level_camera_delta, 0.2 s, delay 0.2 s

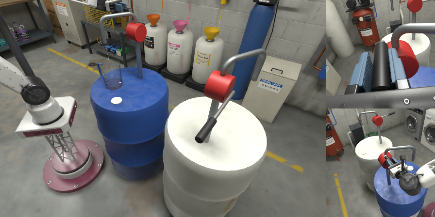R -248 301 1251, 81 1 -59, -59 2 -81, 25. Camera 1645, 0 68 74, 100 0 0

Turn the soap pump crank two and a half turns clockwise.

R480500473498499501475
